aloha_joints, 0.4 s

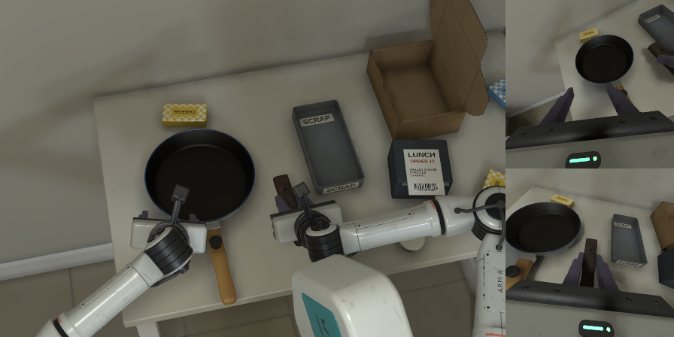R joints 101 28 -102 112 -132 80 94, 578 -85 81, 74 -3 -67, -4 -100 0, 30. L joints 97 47 -80 113 -113 81 -133, 566 168 154, 64 -9 -77, -29 -95 -14, 80. Torso joints 269. Camera -166 231 1481, 51 -16 -85, -29 -96 1
[1.696, 0.818, -1.390, 1.979, -1.981, 1.422, -2.325, 0.62, 1.759, 0.488, -1.775, 1.957, -2.310, 1.392, 1.632, 0.24, 0.269]

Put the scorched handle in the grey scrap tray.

[1.699, 0.817, -1.388, 1.976, -1.977, 1.425, -2.327, 0.62, 1.801, 0.593, -1.768, 1.767, -2.225, 1.229, 1.389, 0.00, 0.267]
